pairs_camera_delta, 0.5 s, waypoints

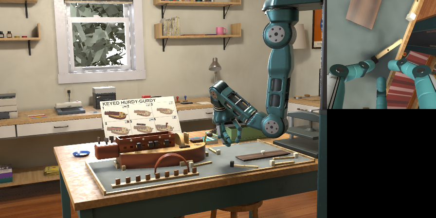R 295 141 1631, 34 94 4, 19 -3 -98, 29, tips 0 -23 152, 19 11 152, -20 12 152. Base. Camera 503, -3 -99 -14

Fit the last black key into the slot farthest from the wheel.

position x=+1 y=+25 z=-3 rotation rx=+0.1 ry=+0.0 rz=+0.0 grip=-1 thumb thumb_x=+0 thumb_y=+0 thumb_z=+0 index index_x=+0 index_y=+0 index_z=+0 middle middle_x=+0 middle_y=+0 middle_z=+0 | base forward=-2 left=+0 turn_left=-0.1
